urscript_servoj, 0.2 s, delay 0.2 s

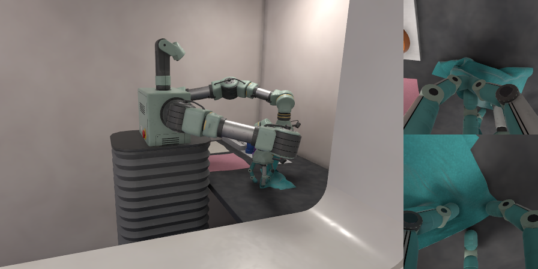R joints 78 42 -90 119 -136 106 36, 420 -182 895, 0 -1 -100, -99 -12 0, 39, tips 0 -25 147, 26 15 147, -23 14 146. L joints 104 -14 -118 48 -86 92 -28, 567 -109 1004, 0 0 -100, 57 -82 1, 0, tips 0 2 146, 6 -5 148, -9 -6 142. Torso joints 389. Base. Camera -226 -1183 1396, 33 91 -24, 94 -34 1
servoj([1.3611, 0.7404, -1.5696, 2.0760, -2.3670, 1.8564, 0.6278]) # right
rq_move(186) # right
set_thumb([0.000, -0.025, 0.147]) # right
set_index([0.026, 0.015, 0.147]) # right
set_middle([-0.023, 0.014, 0.146]) # right
servoj([1.8236, -0.2398, -2.0581, 0.8386, -1.4930, 1.6062, -0.4858]) # left
rq_move(255) # left
set_thumb([0.000, 0.002, 0.146]) # left
set_index([0.006, -0.005, 0.148]) # left
set_middle([-0.009, -0.006, 0.142]) # left
set_torso([0.389])
set_base([0.000, 0.000, 0.0000])

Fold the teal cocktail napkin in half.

servoj([1.3540, 0.7427, -1.5681, 2.0776, -2.3682, 1.8474, 0.6299]) # right
rq_move(203) # right
set_thumb([0.000, -0.017, 0.147]) # right
set_index([0.026, 0.014, 0.147]) # right
set_middle([-0.017, 0.009, 0.146]) # right
servoj([1.8370, -0.2219, -2.0481, 0.9028, -1.4957, 1.5859, -0.4363]) # left
rq_move(219) # left
set_thumb([0.000, -0.019, 0.132]) # left
set_index([-0.024, 0.014, 0.123]) # left
set_middle([0.007, 0.004, 0.131]) # left
set_base([0.000, 0.000, 0.0001])
